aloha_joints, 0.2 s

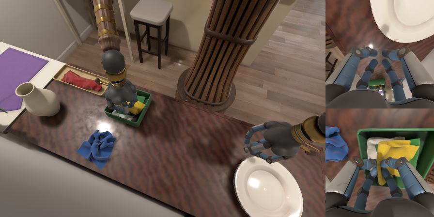R joints 50 95 -121 86 94 -53 -99, 765 -404 66, 13 0 -99, -69 72 -9, 13, tips 0 -17 177, 15 0 176, 0 16 177, -15 0 176. L joints 45 89 -107 91 98 -56 -94, 756 187 116, 9 -30 -95, 73 66 -14, 24, tips 0 22 179, 22 0 179, 0 -22 179, -22 0 179. Torso joints 355. Base. Camera 1036 -112 745, -44 -15 -88, -35 93 2
[0.787, 1.554, -1.875, 1.594, 1.710, -0.984, -1.646, 0.12, 0.000, 0.022, 0.179, 0.022, 0.000, 0.179, 0.000, -0.022, 0.179, -0.022, 0.000, 0.179, 0.868, 1.666, -2.115, 1.496, 1.636, -0.929, -1.732, 0.07, 0.000, -0.017, 0.177, 0.015, 0.000, 0.176, 0.000, 0.016, 0.177, -0.015, 0.000, 0.176, 0.355, 0.000, 0.000, 0.000]

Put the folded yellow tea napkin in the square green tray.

[0.787, 1.554, -1.875, 1.594, 1.710, -0.984, -1.646, 0.12, 0.000, 0.022, 0.179, 0.022, 0.000, 0.179, 0.000, -0.022, 0.179, -0.022, 0.000, 0.179, 0.889, 1.673, -2.122, 1.541, 1.567, -0.870, -1.673, 0.15, 0.000, -0.023, 0.179, 0.024, 0.000, 0.178, 0.000, 0.024, 0.179, -0.024, 0.000, 0.179, 0.355, 0.000, 0.000, 0.000]
